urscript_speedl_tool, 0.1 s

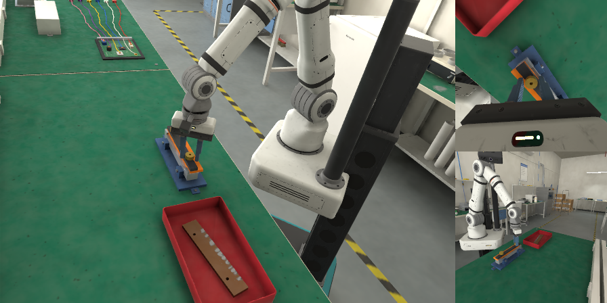R -14 607 797, -1 100 -1, -99 -1 12, 31. Base. Camera 689, 9 59 81, 99 -15 0

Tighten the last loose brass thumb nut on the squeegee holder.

speedl(in_tool([0.001, -0.002, 0.005, 0.04, 0.04, -2.04]), a=5)
rq_move(183)
set_base([0.000, 0.000, 0.00])
